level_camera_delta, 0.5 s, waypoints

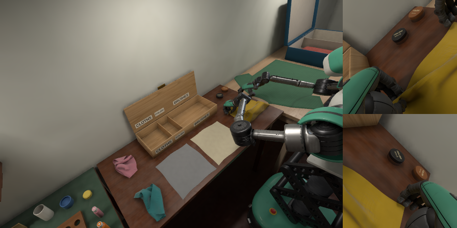R 443 865 1106, -2 100 2, -75 -3 66, 60, tips 15 10 124, 21 84 125, 4 85 125, -13 85 122, -28 87 109. L 302 877 963, 0 100 1, 49 1 -87, 0, tips 15 -45 122, 20 -58 125, 4 -55 124, -12 -52 122, -27 -54 109. Base. Camera 1692, -10 65 75, 99 15 0

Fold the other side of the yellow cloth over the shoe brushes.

R506513493500500500501t500499500i500500500m500500500r500500500l500499500 L500501500t502488495i499513495m500503499r500500500l500500500 B500500500
